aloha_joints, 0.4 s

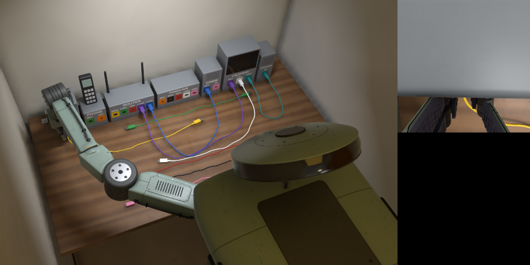R joints -61 95 88 50 -94 -84 10, 824 399 860, 19 1 -98, 1 -100 -1, 14. Torso joints 621. Base. Camera -213 396 2123, 54 -28 -79, -39 -92 6
[-1.060, 1.654, 1.535, 0.870, -1.639, -1.463, 0.178, 0.11, 0.621, 0.000, 0.000, 0.000]

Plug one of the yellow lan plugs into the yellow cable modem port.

[-1.060, 1.654, 1.534, 0.868, -1.639, -1.464, 0.188, 0.24, 0.621, 0.000, 0.000, 0.000]
